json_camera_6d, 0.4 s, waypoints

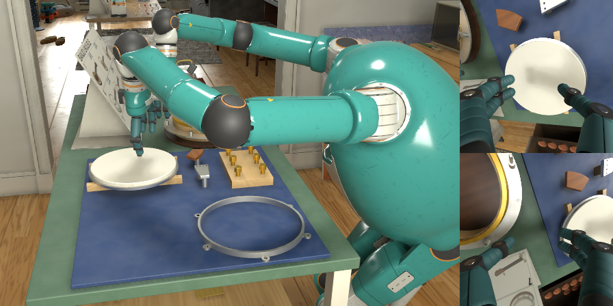R -172 -112 1376, -1 98 18, -9 18 -98, 68, tips 0 -43 143, 12 42 144, -12 42 144. L -203 -33 1192, 0 77 64, -8 63 -77, 68, tips 0 43 143, 12 -42 144, -12 -42 144. Base. Camera 568, 0 -91 -41
{"right": {"position": [-0.172, -0.112, 1.376], "rotation": [0.996, 0.029, -0.083, -0.087, 0.183, -0.979], "gripper": 0.068, "thumb": [0.000, -0.043, 0.143], "index": [0.012, 0.042, 0.144], "middle": [-0.012, 0.042, 0.144]}, "left": {"position": [-0.203, -0.033, 1.192], "rotation": [0.997, 0.052, -0.060, -0.080, 0.634, -0.769], "gripper": 0.068, "thumb": [0.000, 0.043, 0.143], "index": [0.012, -0.042, 0.144], "middle": [-0.012, -0.042, 0.144]}, "base": [0.000, 0.000, 0.000]}

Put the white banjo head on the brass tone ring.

{"right": {"position": [-0.224, -0.070, 1.289], "rotation": [1.000, 0.018, -0.025, -0.026, 0.081, -0.996], "gripper": 0.068, "thumb": [0.000, -0.043, 0.143], "index": [0.012, 0.042, 0.144], "middle": [-0.012, 0.042, 0.144]}, "left": {"position": [-0.236, 0.012, 1.134], "rotation": [1.000, 0.009, -0.026, -0.025, 0.696, -0.717], "gripper": 0.068, "thumb": [0.000, 0.043, 0.142], "index": [0.012, -0.042, 0.144], "middle": [-0.012, -0.042, 0.144]}, "base": [0.000, 0.000, 0.000]}
